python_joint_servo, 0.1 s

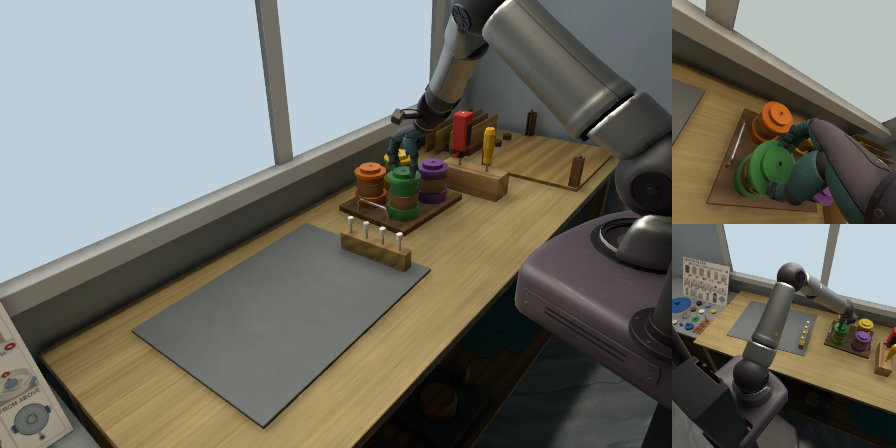R joints -11 55 -33 82 -103 -27 116, 692 -75 146, -1 3 -100, 100 -3 -1, 50, tips 15 11 125, 24 76 126, 7 75 125, -10 43 56, -22 42 51. Torso joints 731. Base. Camera -215 655 645, 76 -43 -49, -52 -85 -5
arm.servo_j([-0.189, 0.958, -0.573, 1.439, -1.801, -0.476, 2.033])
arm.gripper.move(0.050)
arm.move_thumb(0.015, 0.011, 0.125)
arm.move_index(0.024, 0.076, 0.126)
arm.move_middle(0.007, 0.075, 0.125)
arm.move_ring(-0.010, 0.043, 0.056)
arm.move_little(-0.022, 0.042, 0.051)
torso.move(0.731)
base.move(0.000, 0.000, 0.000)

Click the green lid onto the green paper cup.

arm.servo_j([-0.177, 0.974, -0.556, 1.435, -1.780, -0.463, 2.007])
arm.gripper.move(0.034)
arm.move_thumb(0.017, 0.024, 0.124)
arm.move_index(0.023, 0.070, 0.124)
arm.move_middle(0.006, 0.070, 0.124)
arm.move_ring(-0.010, 0.043, 0.055)
